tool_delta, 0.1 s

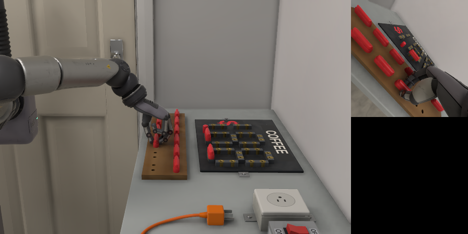R -46 413 1018, 0 100 0, 100 0 -1, 10, tips 13 27 104, 20 49 105, 5 49 105, -9 34 55. Base. Camera 426, 0 33 94, 100 0 0

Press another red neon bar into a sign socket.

R500500496500500500490t502519493i498490496m500492496r500500498
